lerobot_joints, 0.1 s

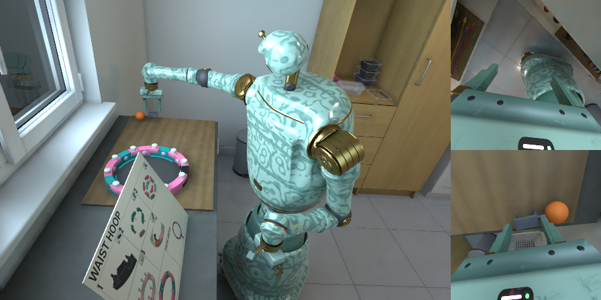R joints 41 79 -24 50 113 -107 -71, 373 -730 853, 0 1 -100, 94 -33 0, 60. L joints -16 -1 -1 136 51 -138 52, 254 237 690, 0 0 -100, 0 -100 0, 110. Torso joints 250. Base. Camera 697 665 1533, -42 -73 -54, -89 45 8
{"right_j1.pos": 41.0, "right_j2.pos": 78.6, "right_j3.pos": -24.0, "right_j4.pos": 50.2, "right_j5.pos": 113.2, "right_j6.pos": -107.1, "right_j7.pos": -71.1, "right_grip.pos": 55, "left_j1.pos": -16.4, "left_j2.pos": -1.2, "left_j3.pos": -0.5, "left_j4.pos": 135.6, "left_j5.pos": 51.1, "left_j6.pos": -137.9, "left_j7.pos": 51.9, "left_grip.pos": 100, "t1.pos": 249.7, "forward.pos": 0.0, "left.pos": 0.0, "turn_left.pos": 0.0}

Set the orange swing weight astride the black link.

{"right_j1.pos": 40.4, "right_j2.pos": 77.5, "right_j3.pos": -24.1, "right_j4.pos": 49.2, "right_j5.pos": 111.9, "right_j6.pos": -105.2, "right_j7.pos": -72.2, "right_grip.pos": 55, "left_j1.pos": -16.4, "left_j2.pos": -1.2, "left_j3.pos": -0.5, "left_j4.pos": 135.6, "left_j5.pos": 51.1, "left_j6.pos": -137.9, "left_j7.pos": 51.9, "left_grip.pos": 100, "t1.pos": 249.7, "forward.pos": 0.1, "left.pos": 0.1, "turn_left.pos": 0.0}
